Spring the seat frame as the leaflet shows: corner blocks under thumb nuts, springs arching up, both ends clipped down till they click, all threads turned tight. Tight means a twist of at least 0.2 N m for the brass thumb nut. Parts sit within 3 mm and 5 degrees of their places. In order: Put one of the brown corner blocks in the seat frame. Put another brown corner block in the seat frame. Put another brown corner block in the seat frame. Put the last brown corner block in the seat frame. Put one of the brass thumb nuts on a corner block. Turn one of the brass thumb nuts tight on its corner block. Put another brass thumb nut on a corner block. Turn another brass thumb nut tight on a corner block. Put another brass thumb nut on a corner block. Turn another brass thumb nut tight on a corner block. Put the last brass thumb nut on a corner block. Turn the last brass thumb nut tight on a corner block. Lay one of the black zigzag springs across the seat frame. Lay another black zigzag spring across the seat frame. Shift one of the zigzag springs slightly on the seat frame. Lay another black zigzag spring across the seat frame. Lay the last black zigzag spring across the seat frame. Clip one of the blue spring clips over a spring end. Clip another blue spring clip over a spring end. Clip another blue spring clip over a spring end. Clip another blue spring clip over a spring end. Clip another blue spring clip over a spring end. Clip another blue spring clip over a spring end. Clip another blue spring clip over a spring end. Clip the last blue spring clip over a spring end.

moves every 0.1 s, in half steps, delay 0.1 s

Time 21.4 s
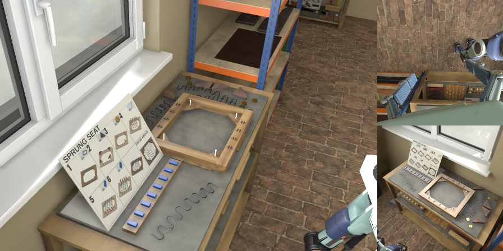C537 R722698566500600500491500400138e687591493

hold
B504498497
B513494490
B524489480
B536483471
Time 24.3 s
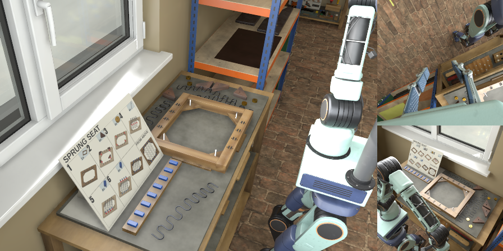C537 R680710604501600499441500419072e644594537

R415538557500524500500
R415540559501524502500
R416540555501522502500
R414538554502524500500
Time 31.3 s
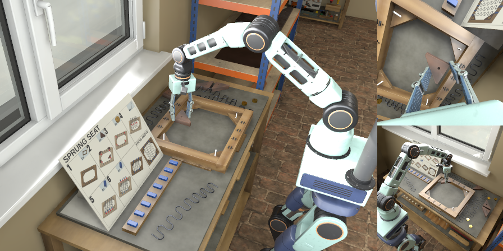C537 R505739569499600500407500464056e566625523

R446508437500496500500
R463514458
R481516479
R494512492
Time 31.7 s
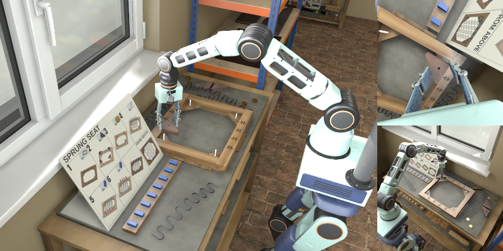C537 R495741558500600500407500462056e562629519

hold
hold
hold
R499488504
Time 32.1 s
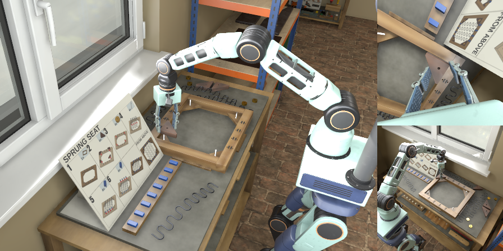C537 R494743557499600500407499463056e562630518

R494478507
R486490513502500500500
R483514518502500499500
R488530514
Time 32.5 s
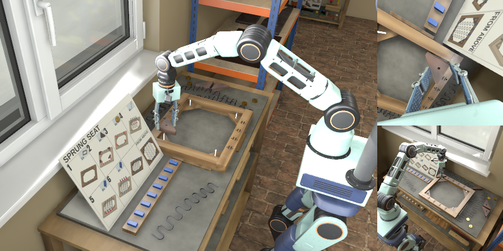C537 R493740558499600500407499463056e562630519

R494530507
R500516502
R500504500
hold
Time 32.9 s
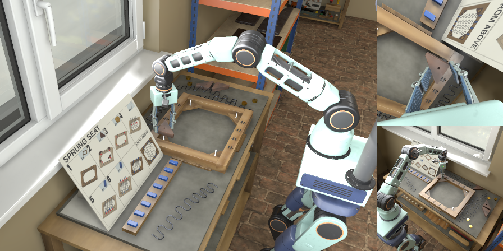C537 R491745560500600501407500463056e559635520

hold
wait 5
R500502498
R500506498
R500510500500498500500
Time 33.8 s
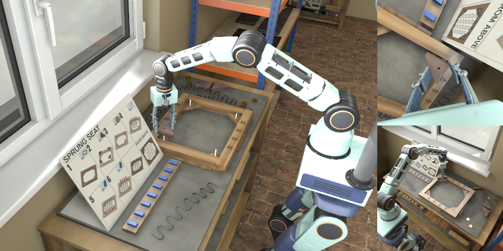C537 R491746560500600501407500463056e559635520

R500512500
R500512500
R500512500
R500512500
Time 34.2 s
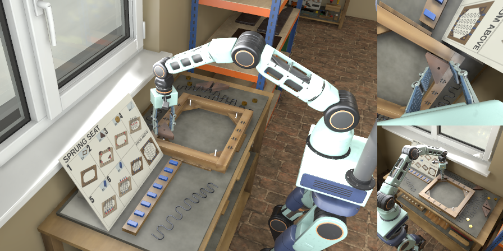C537 R491748560500600501408500462056e559636521

R500510500
R500510500
R500510500
R500512500
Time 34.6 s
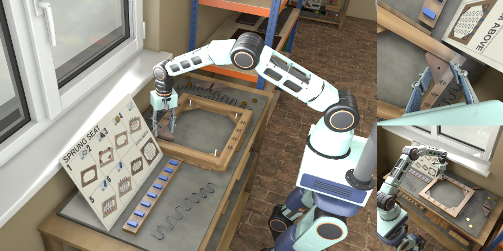C537 R491751560500600501408500462056e558638521

R500512500
R500510500
R500510500
R500512500
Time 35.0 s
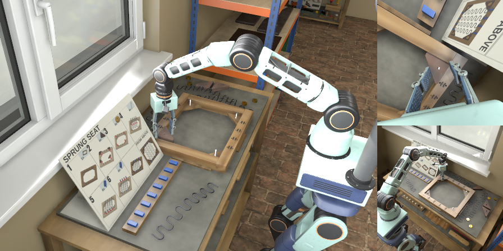C537 R491753560500600501408500462056e558639521

R500512500
R500500500
hold
hold
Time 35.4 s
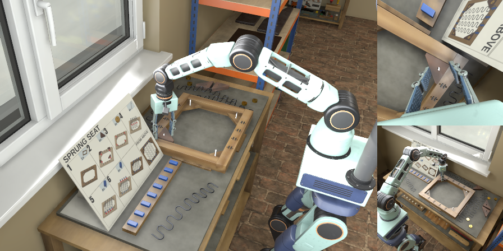C537 R492754560499600501408500462056e558639522

hold
hold
hold
R500500500500500500510
hold
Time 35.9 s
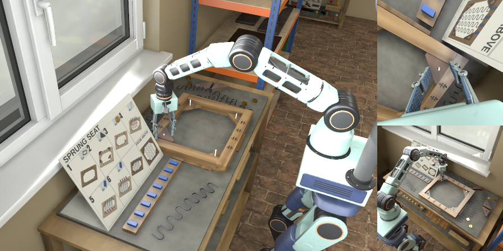C537 R492754560500600501408500462057e558639521

hold
hold
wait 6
R501486504
R503472511500500500516
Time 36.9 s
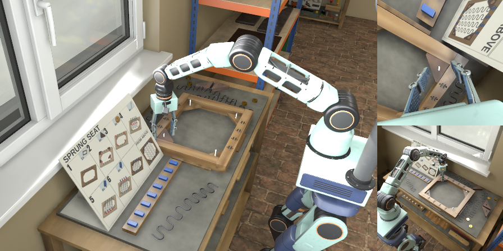C537 R492754560500600501408500462067e558639521

R511466538503498503500
R518470568505494503500
R515480595512486509500
R508494607517480515500
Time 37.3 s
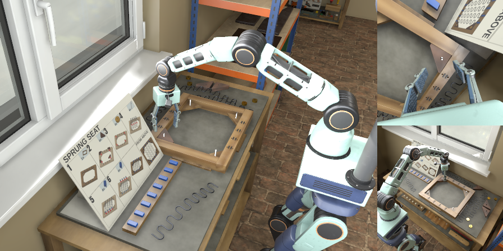C537 R494748568498600503408500460083e560635524

R505498611520478518500
R504498613522478518500
R504498613522476518500
R502500612522476518500
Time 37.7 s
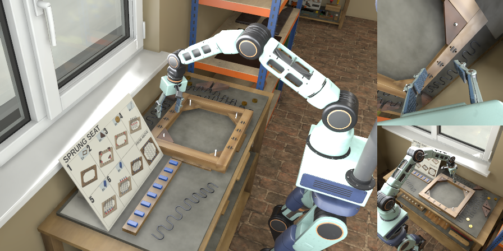C537 R495747592485598516416496445083e565633533

R502500614524476520500
R502498612524476520500
R504498613522476518500
R502500612522476518500
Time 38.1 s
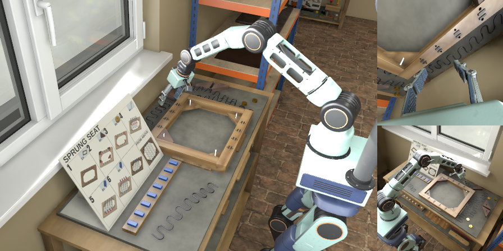C537 R496746617467591527429495430083e572635547

R501508610520478519500
R501514610518480517500
R501524599515484514500
R502534587512488511500
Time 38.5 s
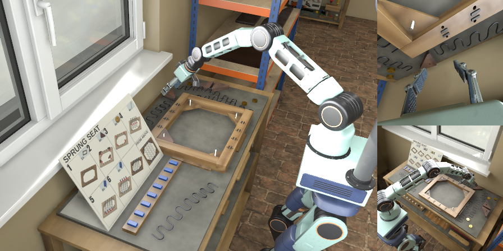C537 R496748644450580534443499418083e585649569

R501534560
R499526535
R497514512501500502500
R500506502
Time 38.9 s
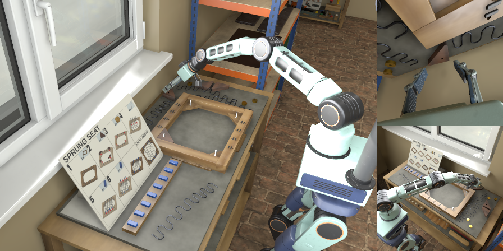C537 R496754655446577534446500416083e587660574

hold
hold
R495506505
R487514509
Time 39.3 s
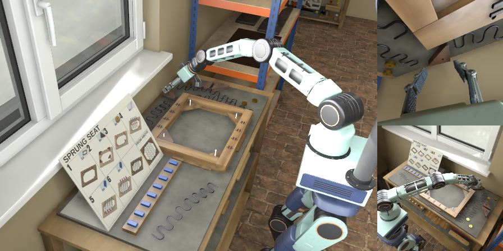C537 R496755656446577535446500416083e588661574

R485520511
R485520509500502502500
R488516507
R490514506500500500500
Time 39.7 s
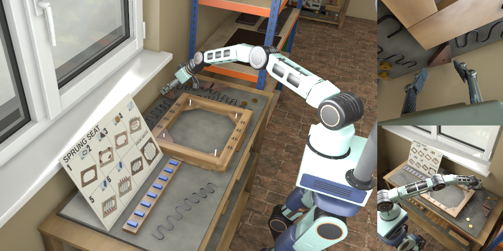C537 R494759658446577535446500416083e585669574

hold
R498504500
hold
R500500500500500500481
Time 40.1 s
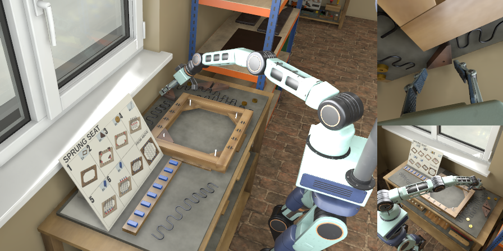C537 R492761658446577534446500416083e584674573

hold
hold
hold
hold
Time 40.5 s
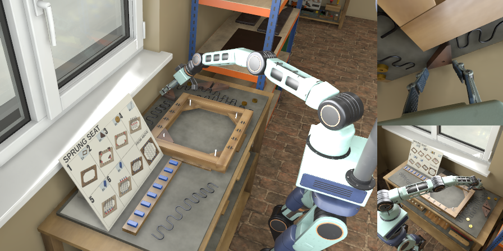C537 R492761658446577534446500416073e584674573

hold
hold
hold
R500488500
R502470500
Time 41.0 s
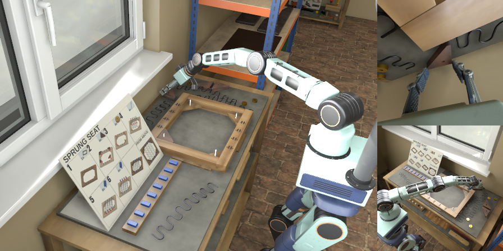C537 R492760658446577534446499416073e584673573

R511442497500502500500
R521426491500504500500
R535428478498520500500
R546446464498538500500
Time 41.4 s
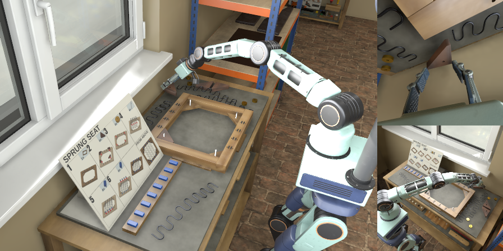C537 R494749658446576536444500417073e586660573

R555464454499552498500
R562480452499560498500
R564488452499566498500
R564490452500568498500
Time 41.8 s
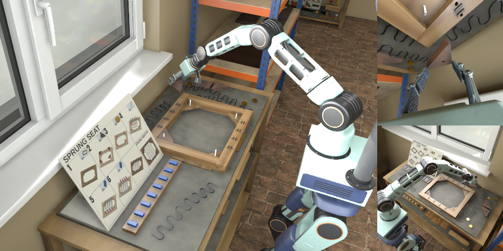C537 R506741648461577551419498441073e578637555

R560490449501570496500
R558492449501568496500
R552494451502566499500
R548500450500566498500
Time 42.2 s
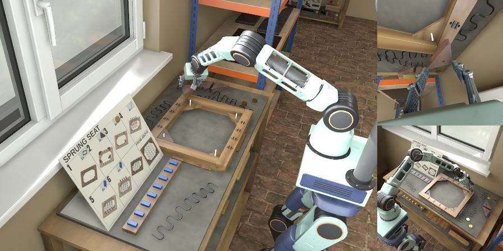C537 R520739638491577563401499487073e558640525

R527512459501560496500
R507526473501552496500
R491532487500534498500
R481526501500514498500
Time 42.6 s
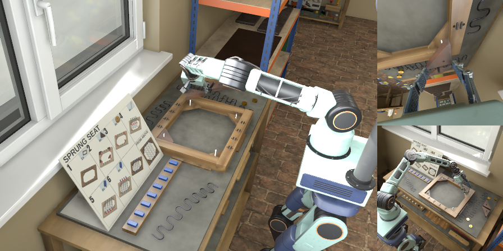C537 R527741629520577561405499532073e550657513

R484516504
hold
hold
hold
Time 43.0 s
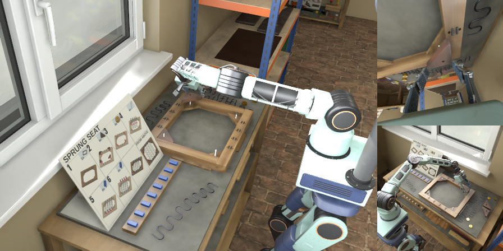C537 R524745630525577559408500538073e549664516

hold
R500504500
R502508500
R502510500502500500500
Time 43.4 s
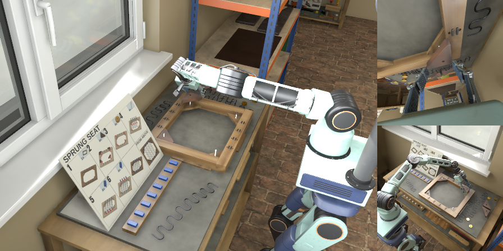C537 R525746630524577559407500538073e549664516

R502510500
R502510499
R502512499
R500512500
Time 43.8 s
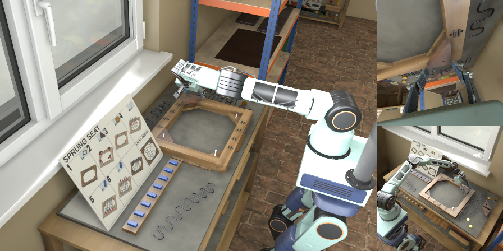C537 R525749629524576560407500538073e549665516

R498510500
R500510500
R500512500
R500512500
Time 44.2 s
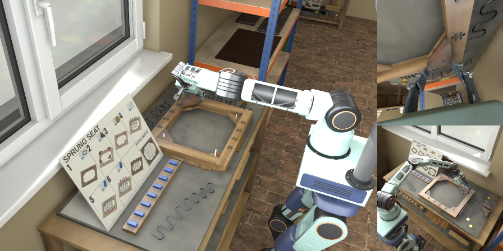C537 R525751629524576560407500538073e549666516

R500510500
R500510500
R500510500e498514500
R500512500
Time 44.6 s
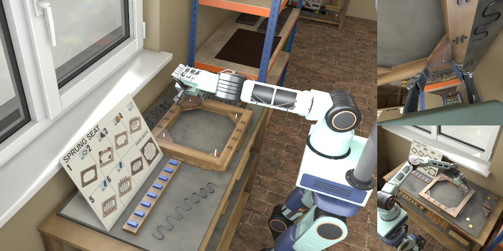C537 R525754629524576560407500538073e549669516

R498508500
hold
hold
R500502500
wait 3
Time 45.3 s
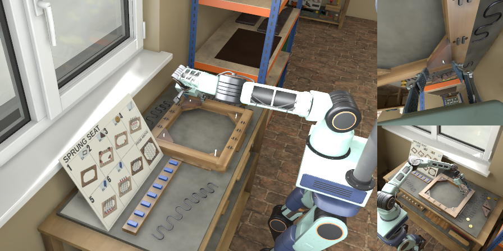C537 R525754630524576560407499538073e549670516

hold
hold
R500502500500500500510
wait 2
R500500500
hold
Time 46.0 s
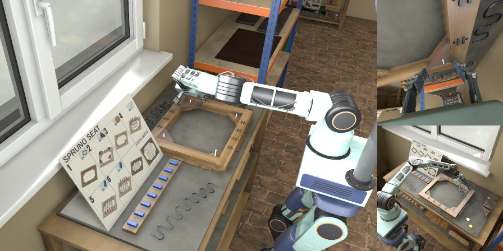C537 R525754629524576560407499538083e549670516

hold
R500486498
R497468495
R492446482498500500500
R488434466498502501489
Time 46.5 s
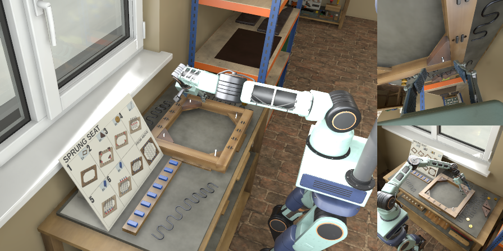C537 R525750629524576560407499538083e549665514

R491440461493512504500
R501458465486524507500
R508480475483530510500
R512494478483532510500
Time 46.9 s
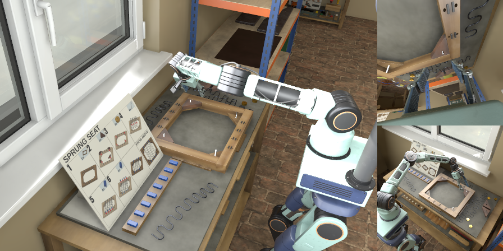C537 R523738621527581551412498548072e550657514

R513502481483532510500
R513510483483530510500
R510518486485522509500
R506520491490514506500
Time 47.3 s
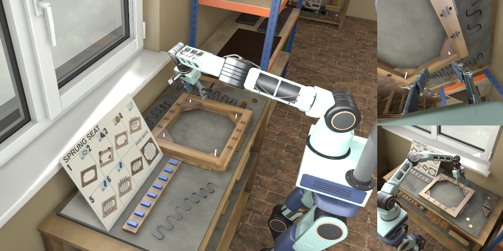C537 R526739617530588536425499566072e552656520

R503514497
R500506500
hold
hold
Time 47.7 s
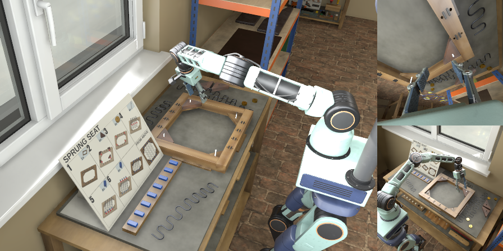C537 R527742616530590530429500570072e552657523

B500499500
B500497500
B500493500
B501488500
B501484500
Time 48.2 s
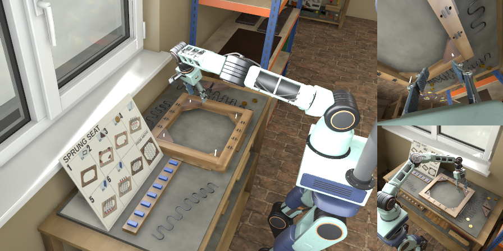C537 R527742617530590530429500570072e553657524

B501482500
B500479500
B501475500
B501472500
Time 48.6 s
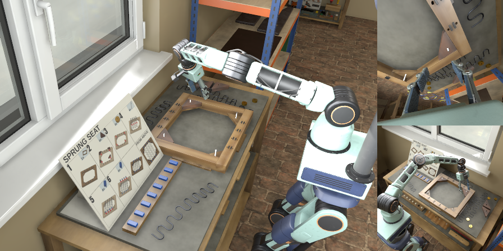C537 R530742624530590530429500570072e555657532

B501469500
B501468500
B501466500
B502465500
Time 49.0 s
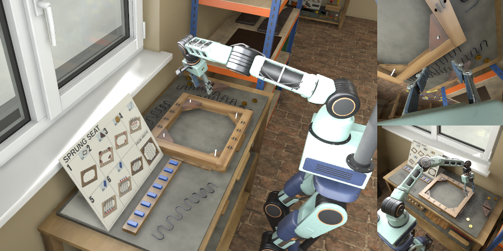C537 R535742639530590530429500570072e561657548

B502463500
B501462500
B501461500
B502462500
